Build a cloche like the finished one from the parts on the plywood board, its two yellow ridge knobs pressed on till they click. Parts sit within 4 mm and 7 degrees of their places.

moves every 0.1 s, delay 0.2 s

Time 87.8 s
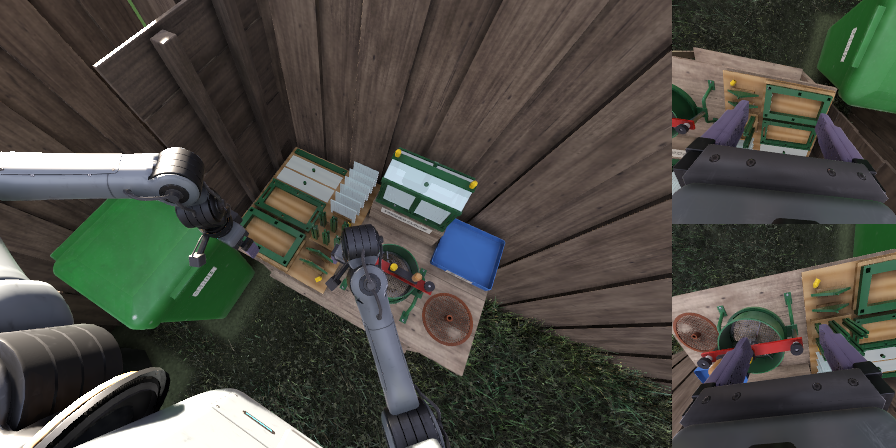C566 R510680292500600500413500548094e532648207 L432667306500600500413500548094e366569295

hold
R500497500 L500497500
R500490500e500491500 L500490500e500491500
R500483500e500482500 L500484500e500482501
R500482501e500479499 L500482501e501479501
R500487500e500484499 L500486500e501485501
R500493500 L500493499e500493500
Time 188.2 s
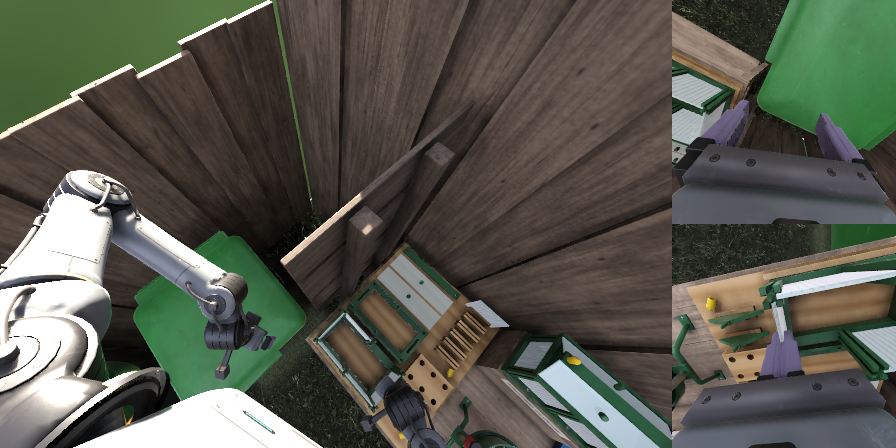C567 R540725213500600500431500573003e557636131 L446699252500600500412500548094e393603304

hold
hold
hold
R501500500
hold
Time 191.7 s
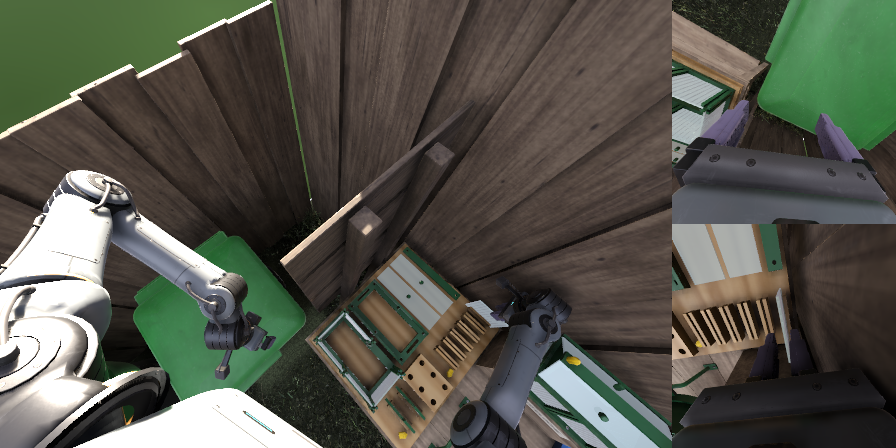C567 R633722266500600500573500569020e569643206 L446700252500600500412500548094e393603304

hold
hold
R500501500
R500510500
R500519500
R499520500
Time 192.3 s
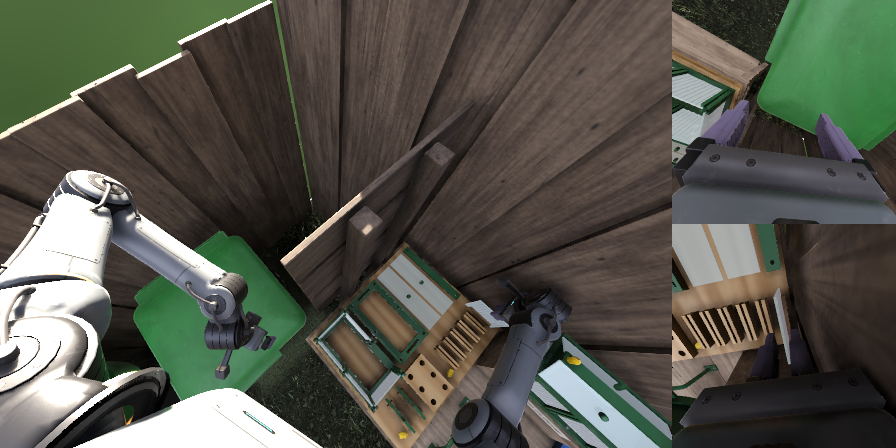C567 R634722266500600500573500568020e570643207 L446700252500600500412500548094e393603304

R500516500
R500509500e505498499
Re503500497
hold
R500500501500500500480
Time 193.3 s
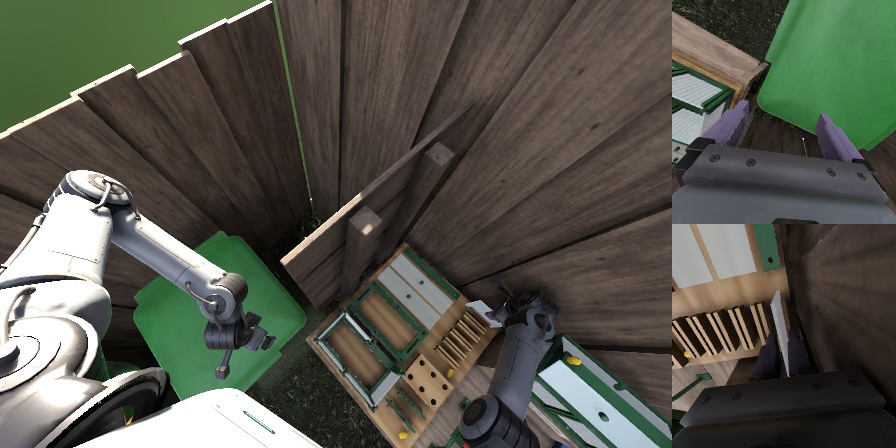C567 R634731266500600500573500568009e573641209 L446699252500600500412500548094e393603304

R500498500
R500489500
R499479500
R497467498
R492459495
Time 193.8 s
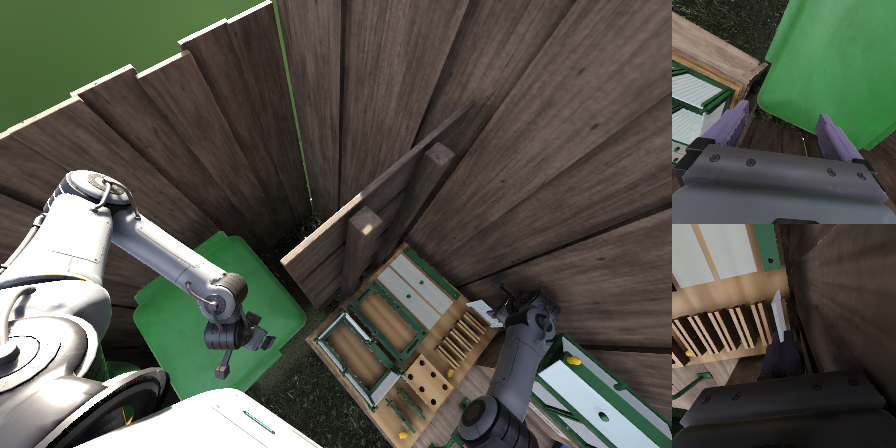C567 R634730266500600500573500568003e572641208 L446699252500600500412500548094e393603304

R481462488
R469469481
R462474477
R461475477
R462476477
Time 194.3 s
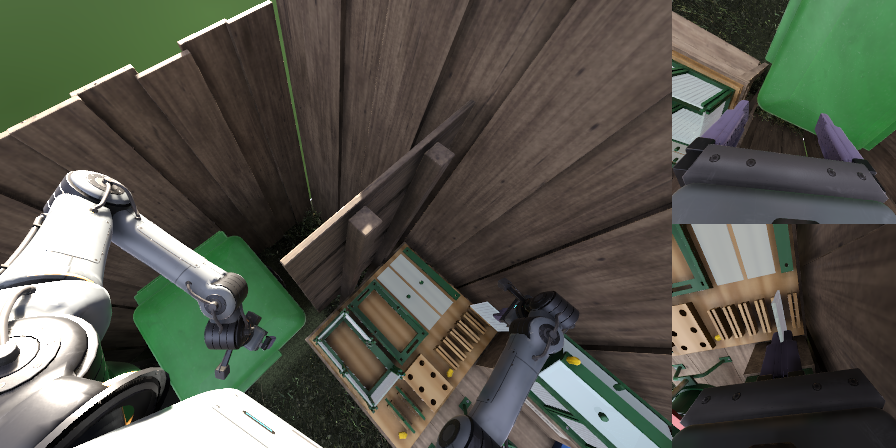C567 R626709261500600500573500568003e561648198 L446700252500600500412500548094e393603304

R462476477
R461477477
R459479478
R456484481e476499470
R453490485
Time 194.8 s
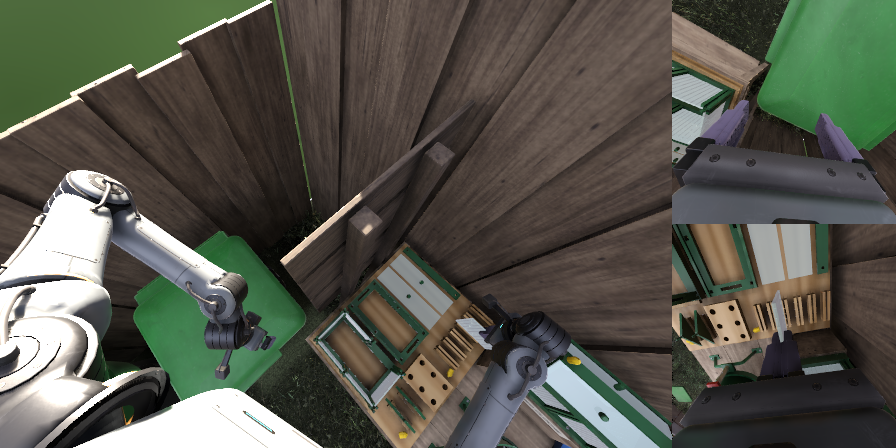C567 R605696249501600500573500568003e546652181 L446699252500600500412500548094e393603304

R451496489500499500500
R451500490
R451502491
R450502493
R450502493
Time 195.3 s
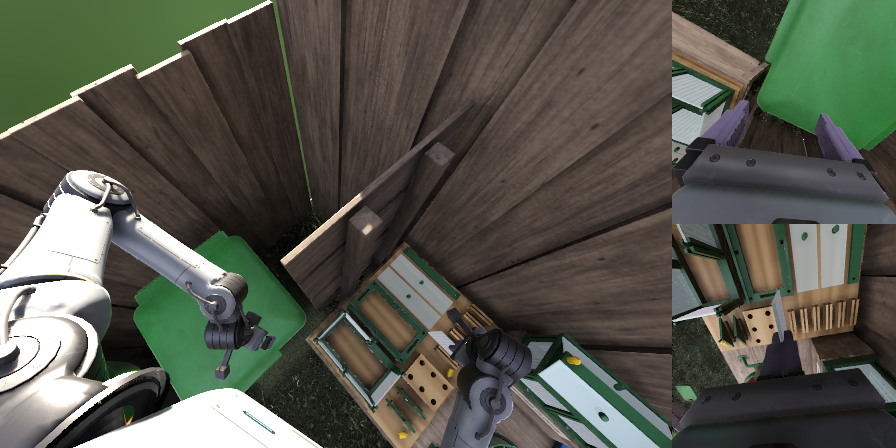C567 R579691241501600500573499569003e536650162 L446700252500600500412500548094e393603304

R450502492
R451503492
R455504492
R465505492e510495489
R477505493
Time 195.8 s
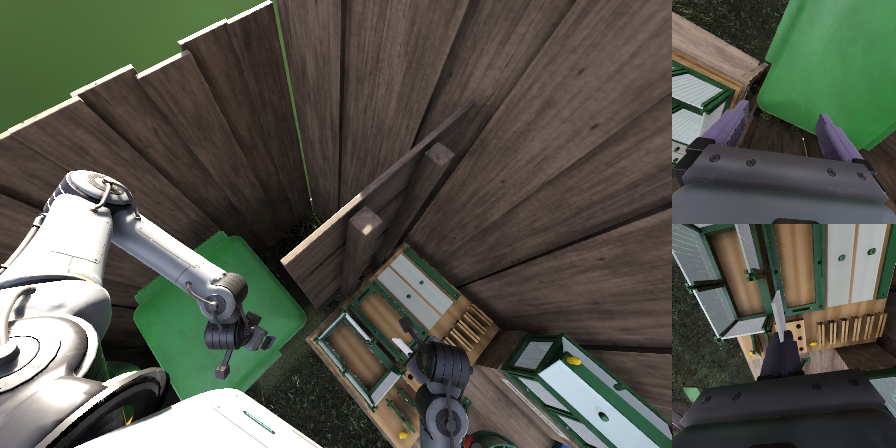C567 R551692237501600500573499569003e541646147 L446700252500600500412500548094e393603304

R489504497
hold
hold
hold
R501503500
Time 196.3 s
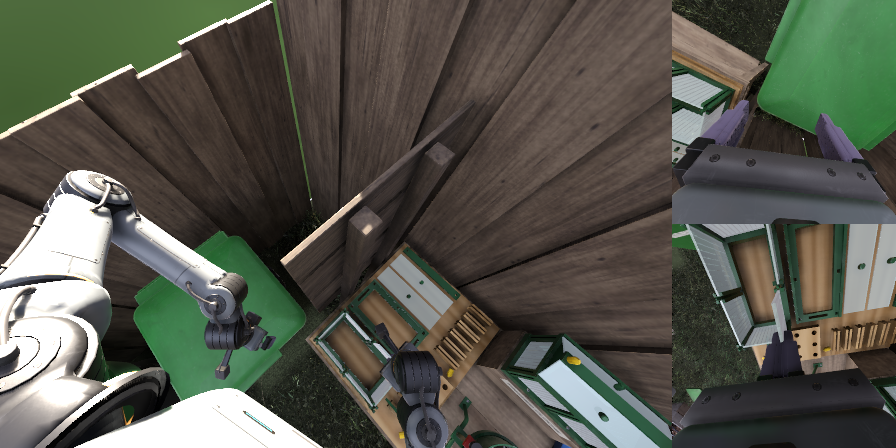C567 R540694234500600500573500569003e545644143 L446700252500600500412500548094e393603304

R501507500
R500510500
R500512500
R500513500
R500514500
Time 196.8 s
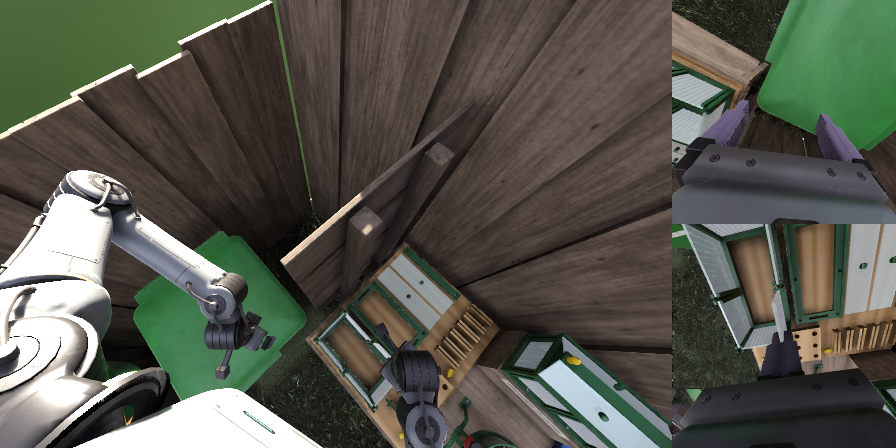C567 R540697234500600500573500569003e544644143 L446700252500600500412500548094e393603304

R500520500
R500527500
R500532500
R500534500
R500532500
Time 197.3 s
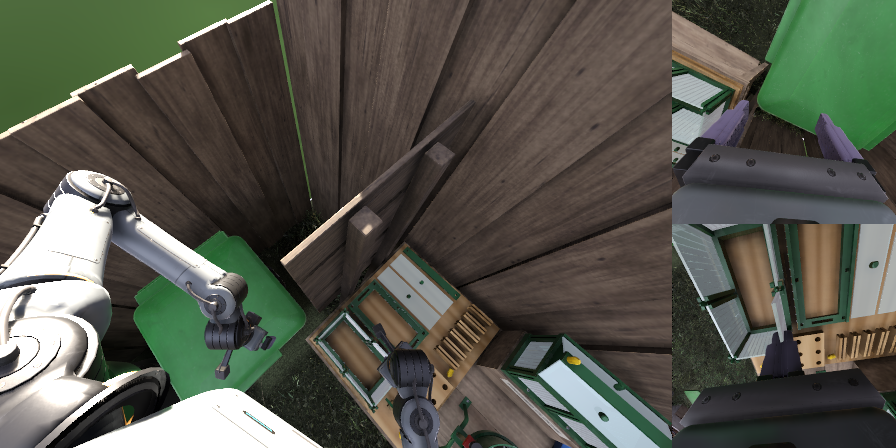C567 R540707234500600500573500569003e544644144 L446700252500600500412500548094e393603304

R500528500
R500521500
R500514500
hold
hold
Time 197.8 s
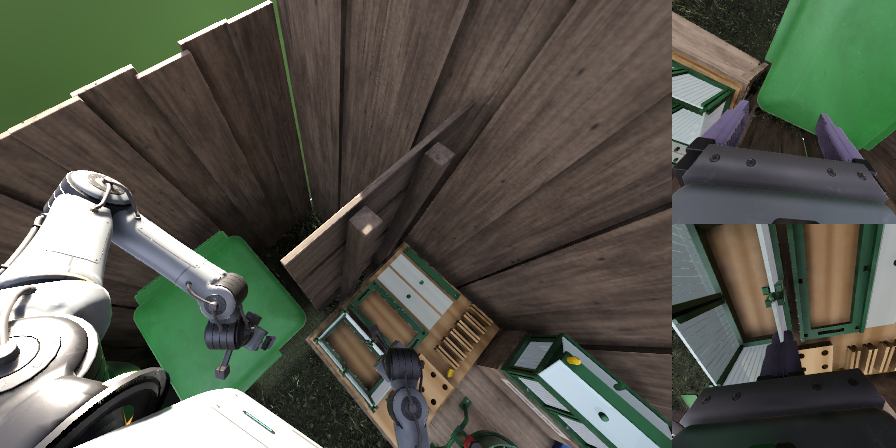C567 R540723234500600500573500569003e543646146 L446700252500600500412500548094e393603304

R500501500
hold
R500501500500500500517
hold
hold
hold
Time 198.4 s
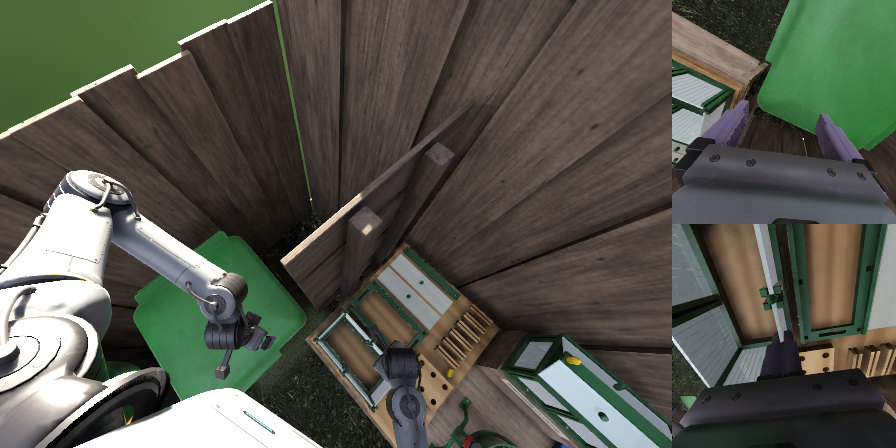C567 R540725234501600500573500569003e543646147 L446700252500600500412500548094e393603304

hold
hold
R500497500
R500488500
R501478501500500500511
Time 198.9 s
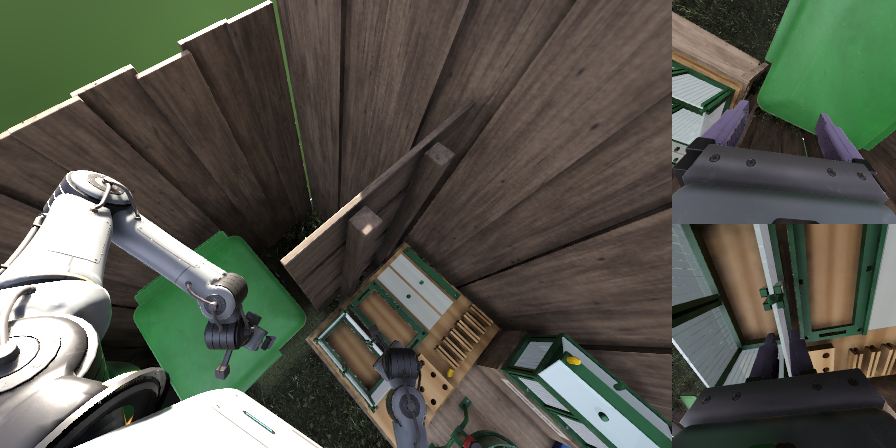C567 R540725234500600500573500569020e543646147 L446700252500600500412500548094e393603304

R505471510
R511472521
R517486535
R520503543
R520520542
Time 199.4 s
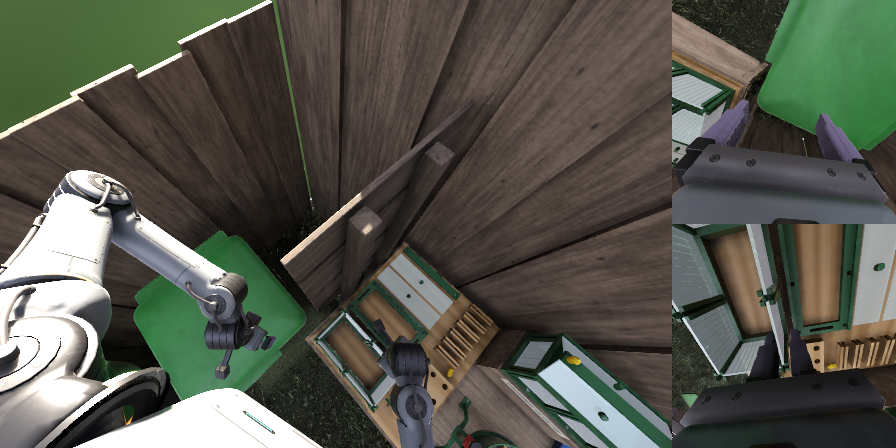C567 R543714238500600500573500569027e542647149 L446700252500600500412500548094e393603304

R518532536
R516539531
R515542529
R515542528e508501539
R514539527e511499540
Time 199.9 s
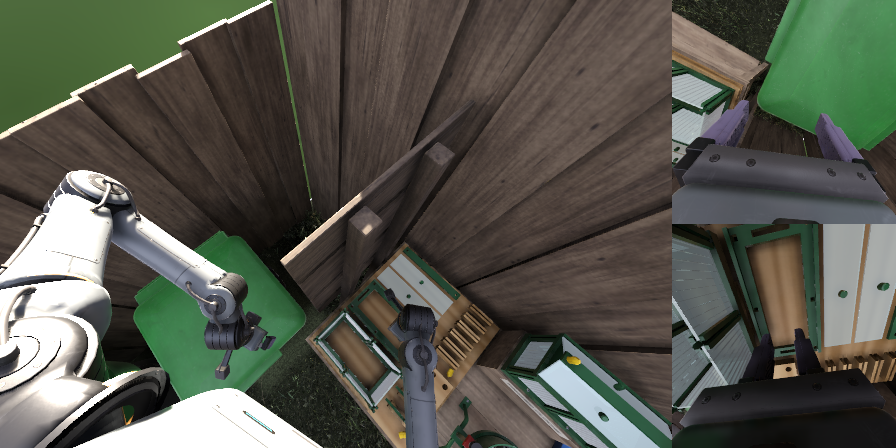C567 R553725259500600500573500569031e541652172 L446700252500600500412500548094e393603304

R511530522e509498534
R508519515e506498524
R504509507e503498512
R501503502e501499503
hold
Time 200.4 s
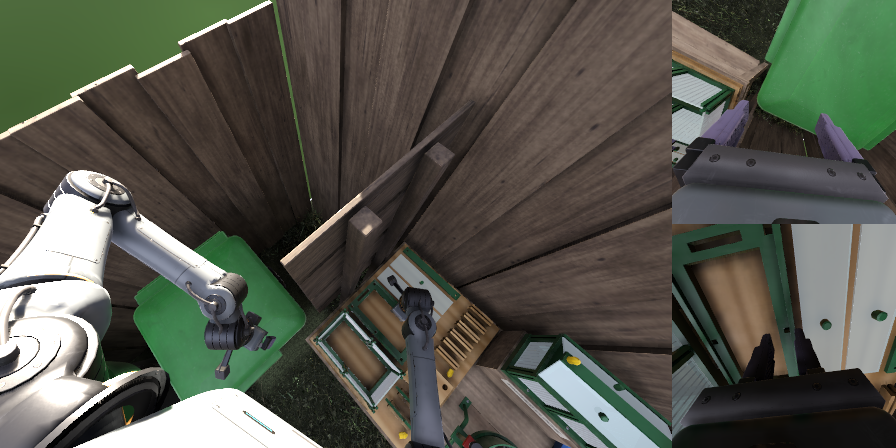C567 R560744272500600500573500569031e545651191 L446700252500600500412500548094e393603304

hold
hold
hold
R500508500
R500515500
R500516500
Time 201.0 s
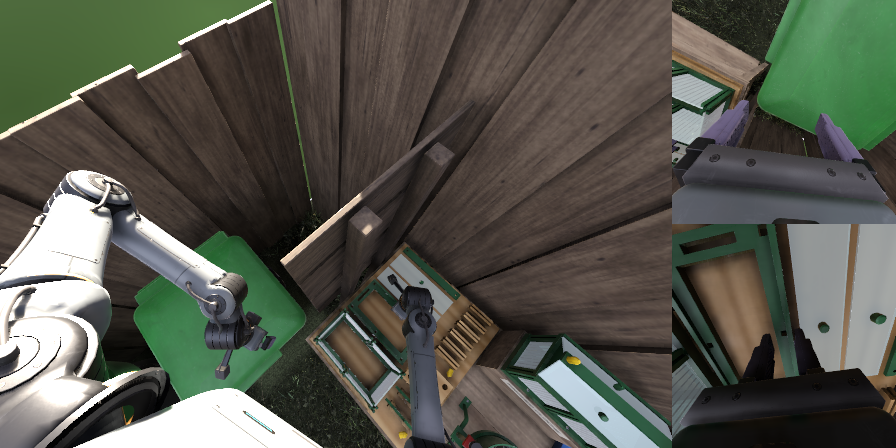C567 R560745273500600500573500569031e545651192 L446700252500600500412500548094e393603304

R500513500
R500507500
hold
hold
R500500500500500501469
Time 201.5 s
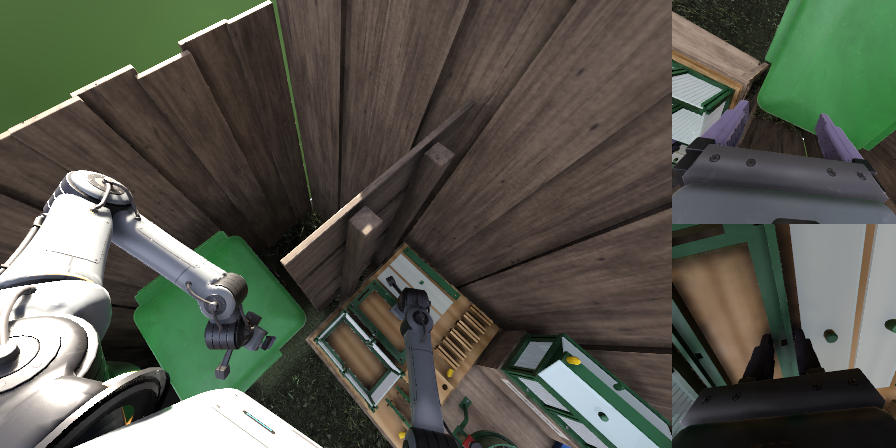C567 R560751273500600500573500569031e546651196 L446700252500600500412500548094e393603304

hold
hold
hold
hold
hold
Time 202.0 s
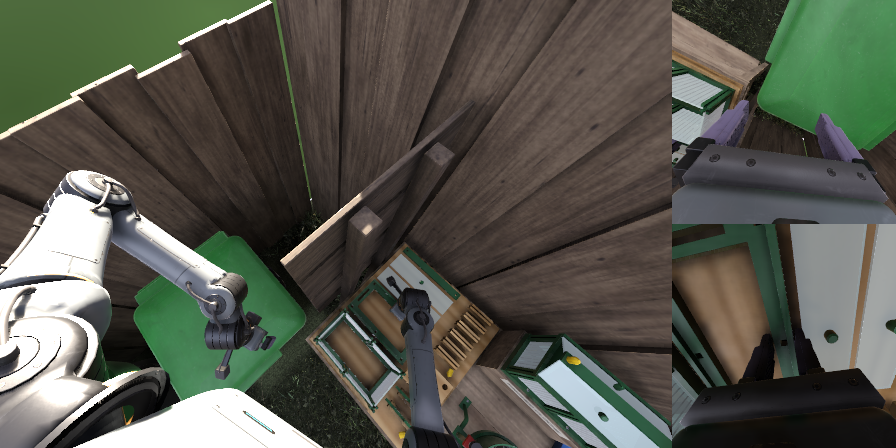C567 R560752273500600500573500569030e545651196 L446700252500600500412500548094e393603304

R500498500
R500491500
R501481500
R501468501
R502458503
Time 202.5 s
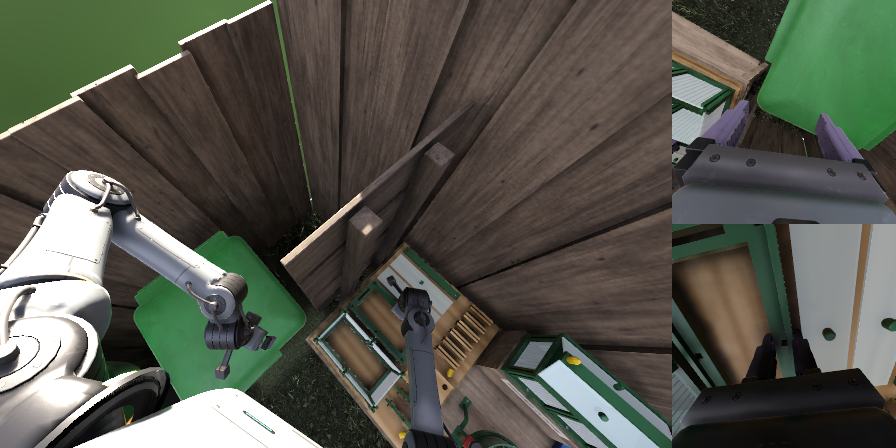C567 R560749273500600500573500569026e545651195 L446700252500600500412500548094e393603304

R503454505
R504453507
R505454508
R505458508
R503468506
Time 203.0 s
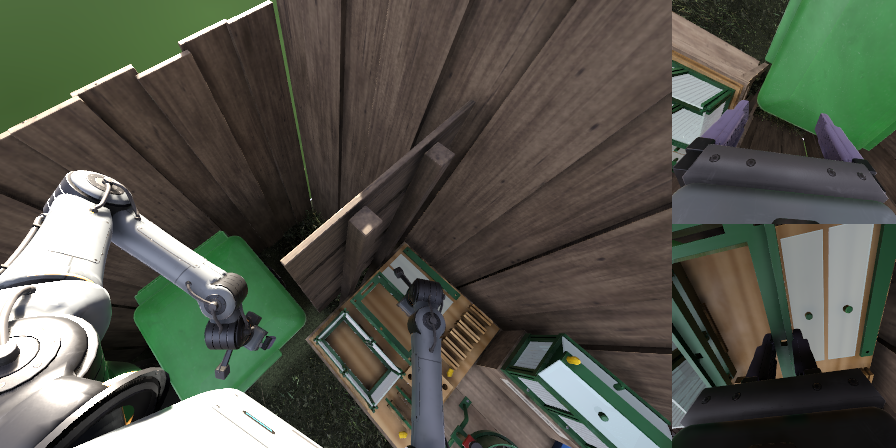C567 R561725275500600500573500569026e543652188 L446700252500600500412500548094e393603304

R502479504
R501490502
hold
hold
hold
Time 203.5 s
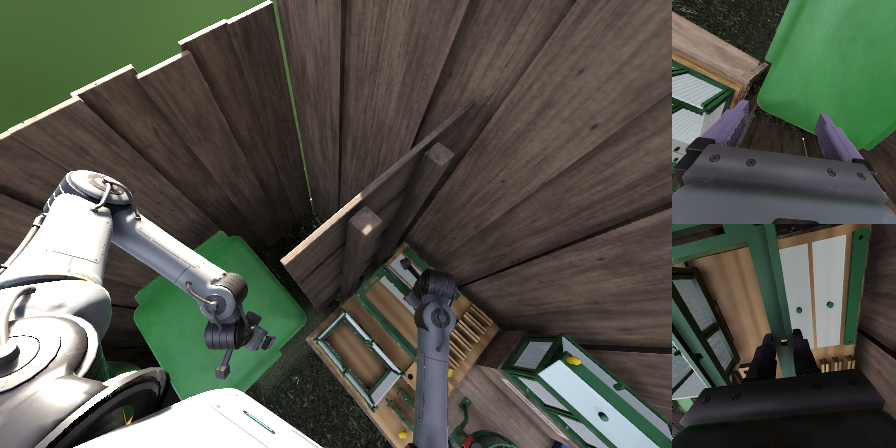C567 R563713277500600500573500569026e544652189 L446700252500600500412500548094e393603304

hold
B496501500
B486504500
B473509500
B460513500
B451516500
B446517499
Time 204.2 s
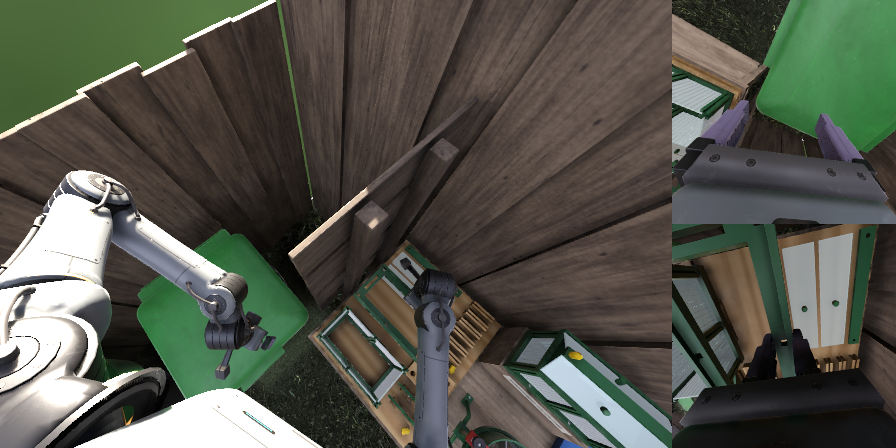C566 R560708275500600500572500569026e541647186 L443695248500600500412500547094e389598300

B446518499
B449517500
B456514500
B467510500
B481506500
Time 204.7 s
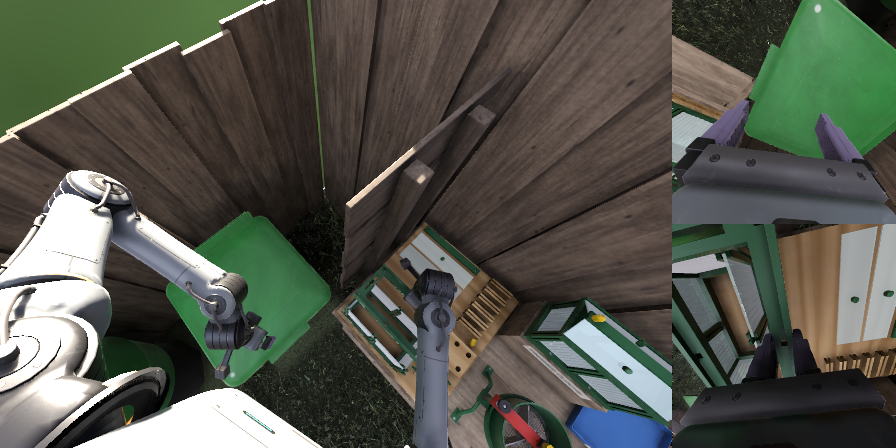C567 R559711278500600500572500569026e539650188 L442698252500600500412500547094e387601302

R502498502 B494502500
hold
hold
hold
hold
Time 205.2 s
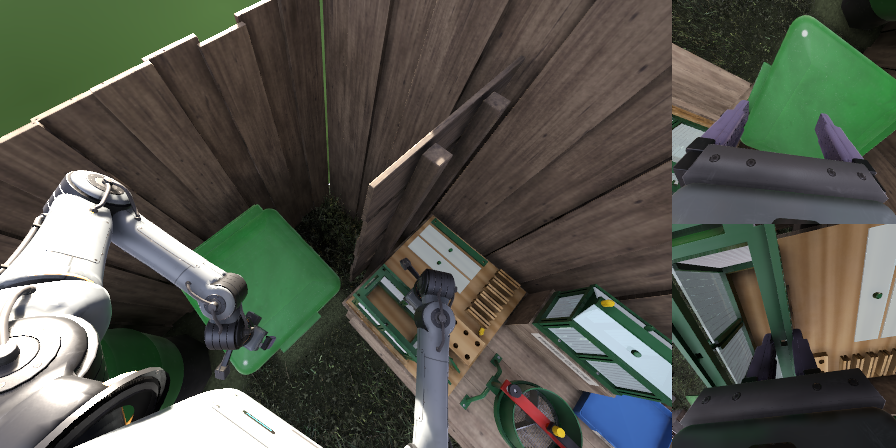C567 R561714277500600500572500570026e543653189 L445701250500600500412500547094e391604301

hold
R501500498
R502501497
R501504497499500500500
R500507499
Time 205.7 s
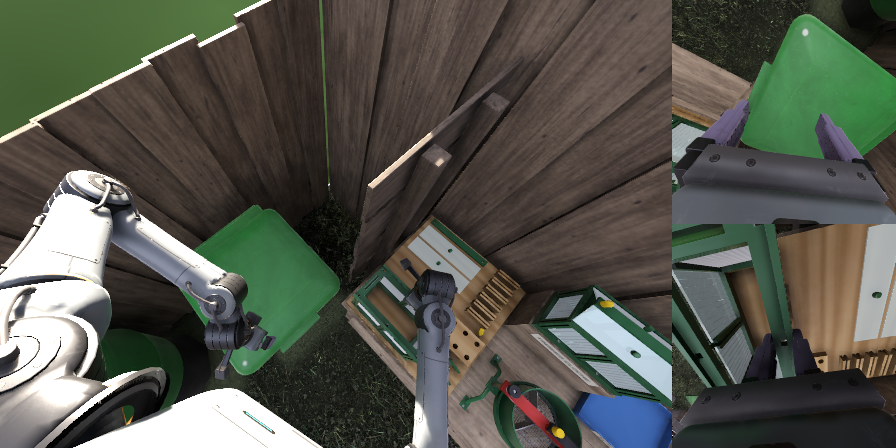C567 R561714277500600500572500570026e543653188 L444701250500600500412500547094e391604301

R500508500
R500508500
R500508500
R500507500
R500504500
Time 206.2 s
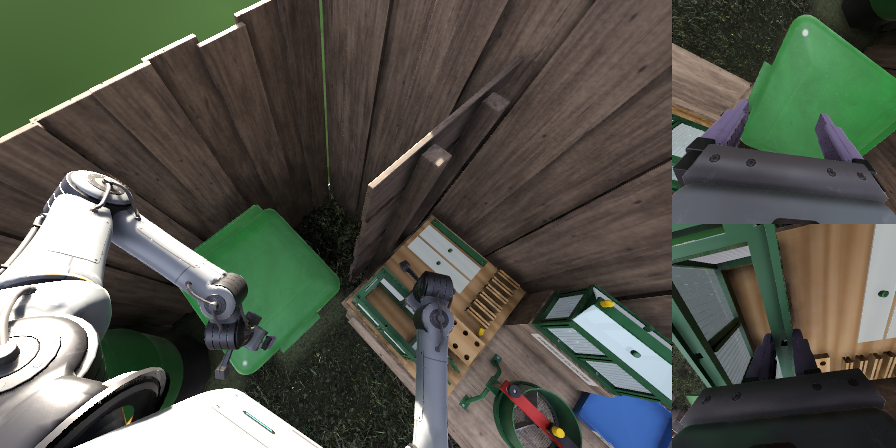C567 R561718276500600499572500570026e543653188 L444701250500600500412500547094e391604301

hold
hold
R500502499500500500512
hold
hold
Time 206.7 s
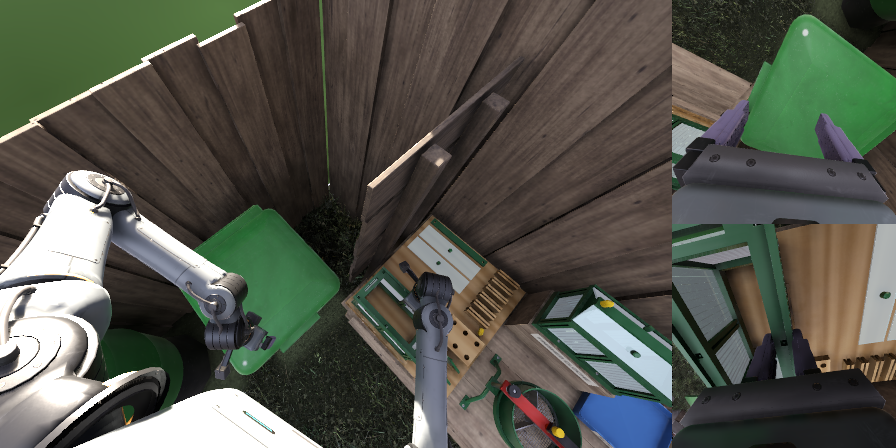C567 R561719276500600500571500570026e543653188 L444701250500600500412500547094e391604301

hold
hold
R500500500
R500498500
R500490500
R502482498
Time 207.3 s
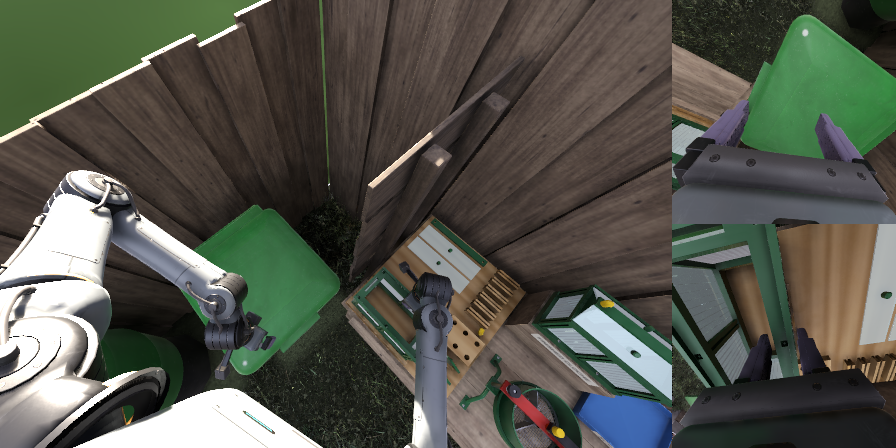C567 R561720276500600500571500570038e543653188 L444701250500600500412500547094e391604301

R510481486
R520485473
R526492463
R528497461
R528500460
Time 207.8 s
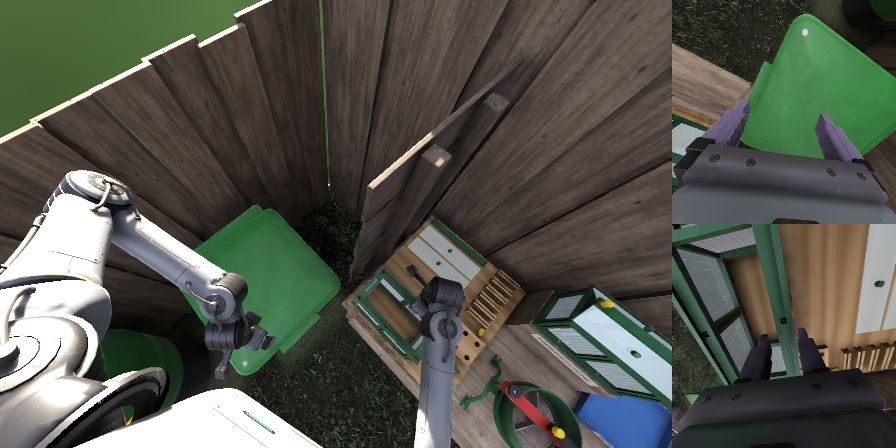C567 R566712270500600500571500570038e542653183 L444701250500600500412500547094e391604301

R529501460
R529502460
R528504461500500499486
R525514465
R522526469
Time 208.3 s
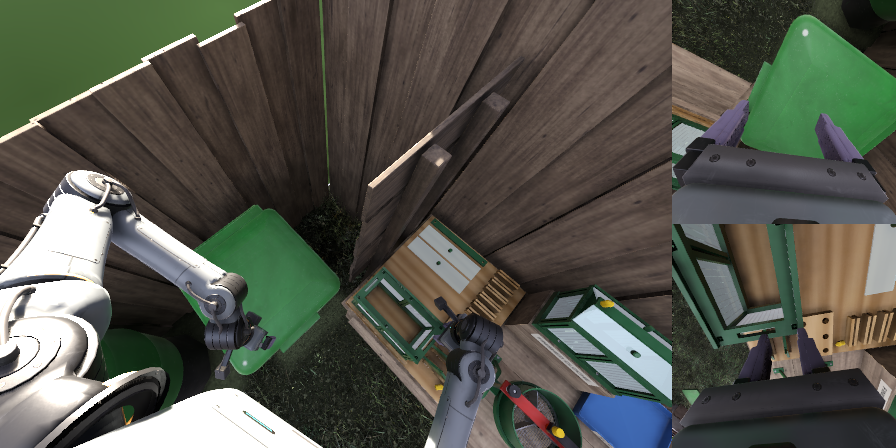C567 R582712248499600500571500570038e536653171 L444701250500600500412500547094e391604301

R517535476
R513539483
R508532490
R505521493e506501499
R502510497500501500500e505500498
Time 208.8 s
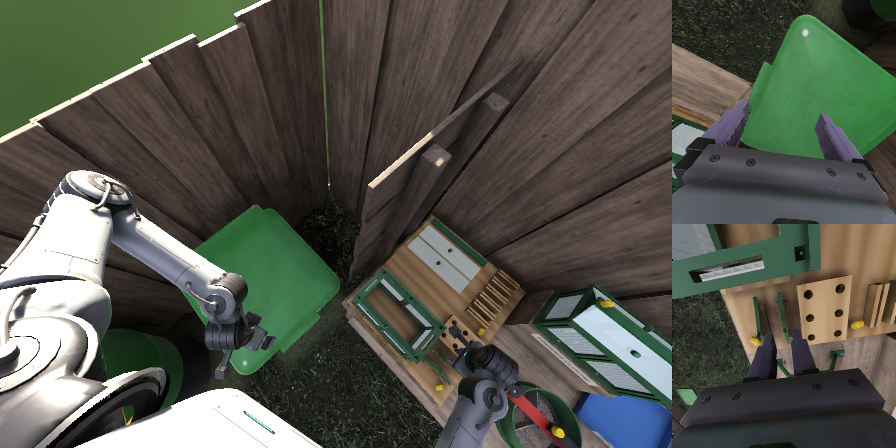C567 R593726233500600500571500570024e533653169 L444701250500600500412500547094e391604301

hold
R500500501500500500500
R500500500
hold
R500506500
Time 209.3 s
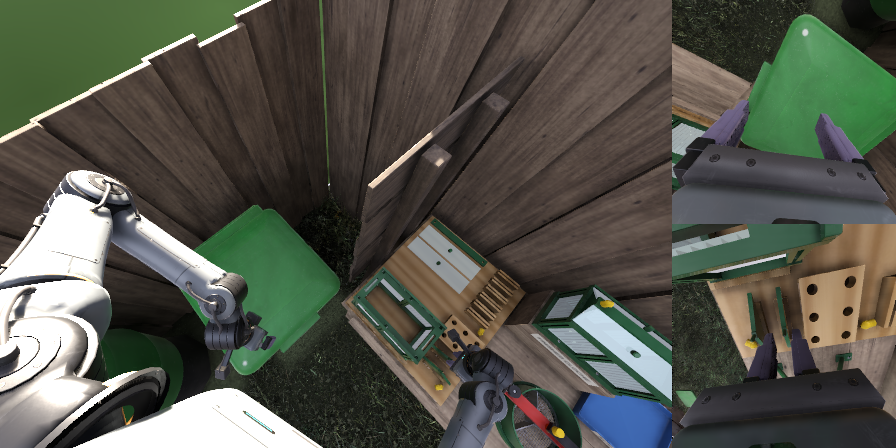C567 R594732232500600500572500570024e534653169 L444701250500600500412500547094e391604301

R500513500
R500518500
R500520500
R500517500
R500511500
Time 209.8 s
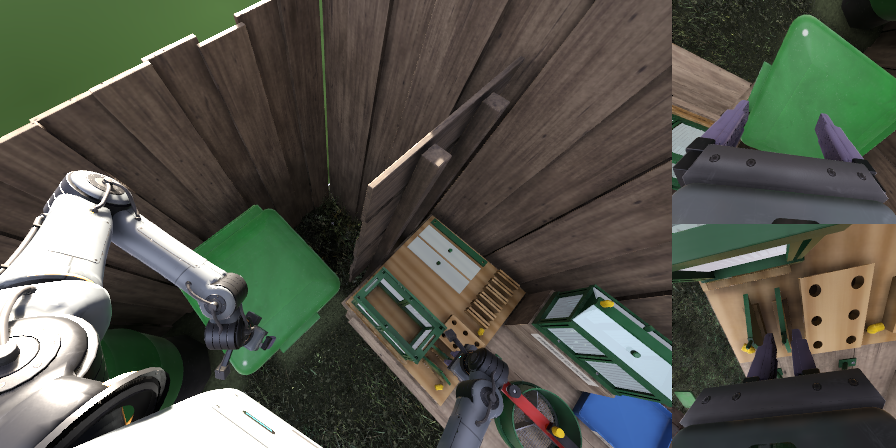C567 R595738232500600500572500570024e536653169 L444701250500600500412500547094e391604301

R500505500
R500502500
hold
R500500500500500500476
hold
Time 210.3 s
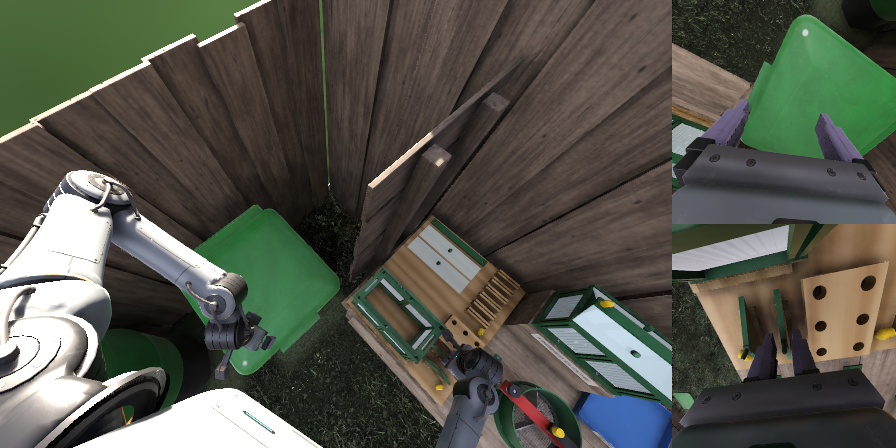C567 R594743231500600500572500570024e538653170 L444701250500600500412500547094e391604301

hold
hold
hold
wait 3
R500498500
R501488500
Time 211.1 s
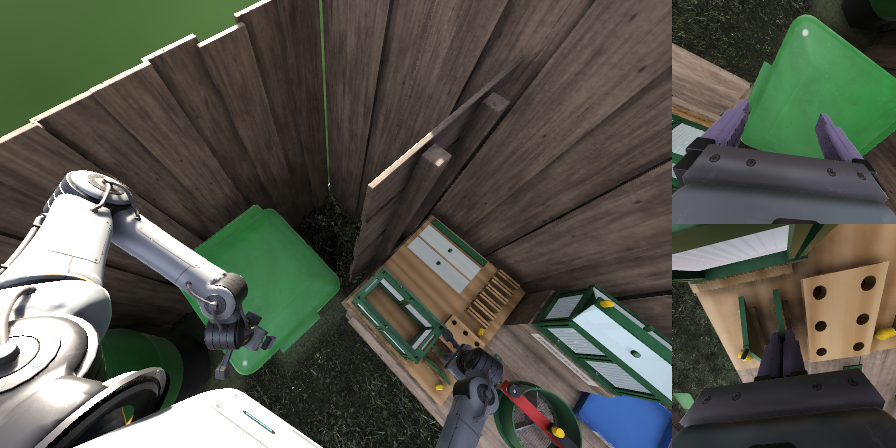C567 R594743231500600500572500570007e538653170 L444701250500600500412500547094e391604301

R500477500500499500500
R500464500500497500500
R500455500500493500500
R501451500500487500500
R501451499500483500500
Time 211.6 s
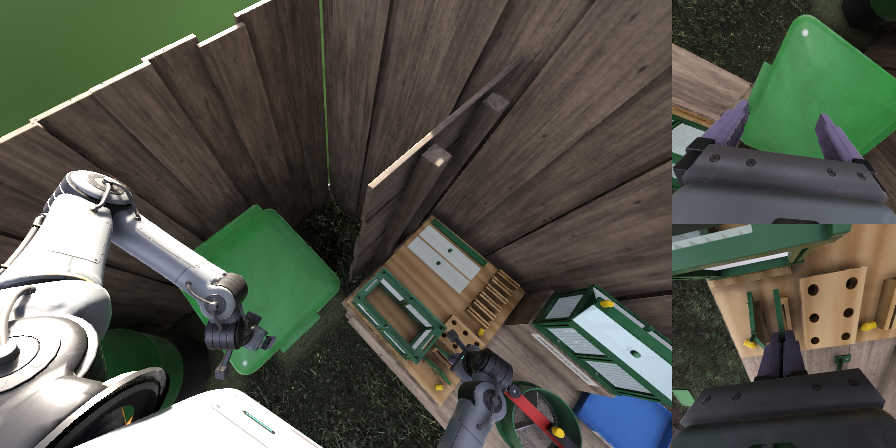C567 R595730231500600500569500572007e534653169 L444701250500600500412500547094e391604301

R501452499499482500500
R499455501499481501500
R490467509500481501500
R480480517500481500500e494500507
R471492525499481500500
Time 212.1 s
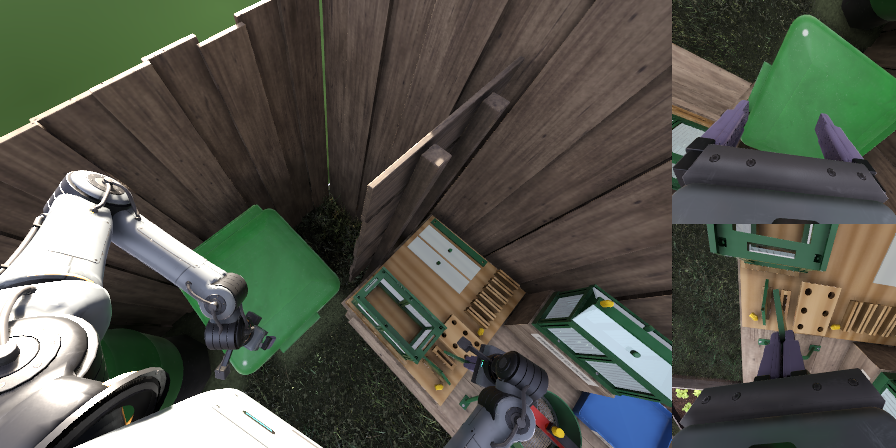C567 R594705232500600500543500590007e528652171 L444701250500600500412500547094e391604301

R467499530500481500500
R464502532500481500500
R463502532500481501500
R464501533501482501500
R464501533501482501500
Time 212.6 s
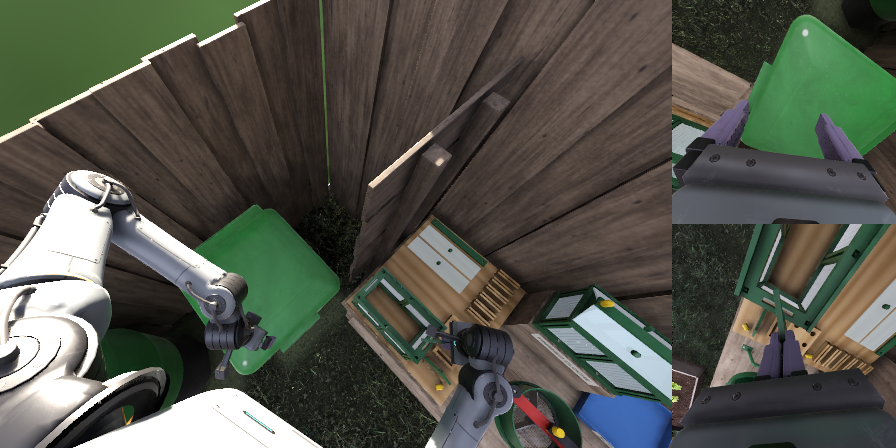C567 R577702246501600499507501600007e529652171 L444701250500600500412500547094e391604301

R464502532500481500500
R464501532500481500500
R464501532500481501500
R464502532500481501500
R464501533501482500500
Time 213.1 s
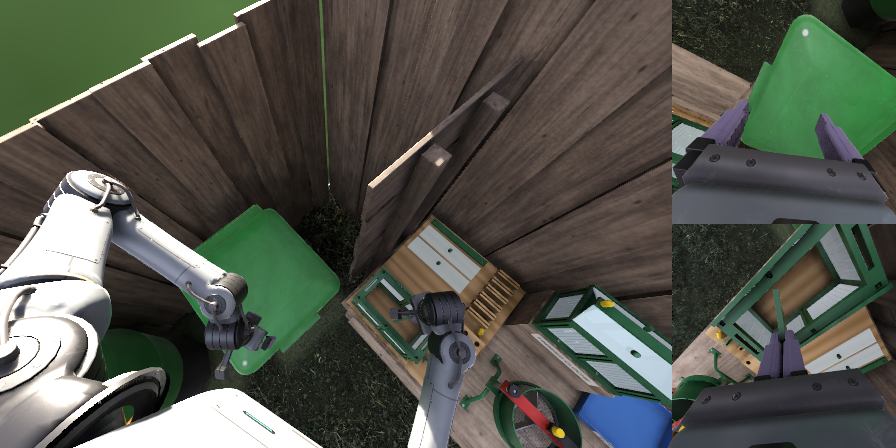C567 R557702264501600500472501596007e534653177 L444701250500600500412500547094e391604301

R464501532501482500500
R464503532500481501500
R466504531500482501500
R474505524500486500500
R482506515500490500500
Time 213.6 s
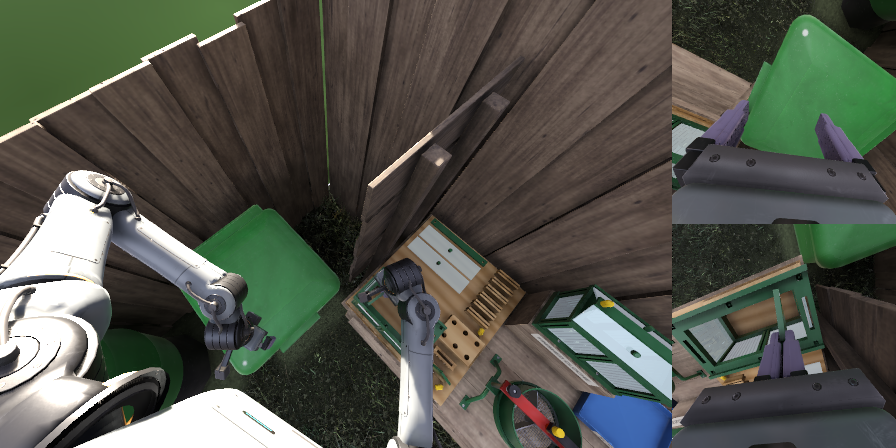C567 R537704282500600500440500580007e537652192 L444701250500600500412500547094e391604301

R491505507
hold
hold
R500499500500499500500
hold
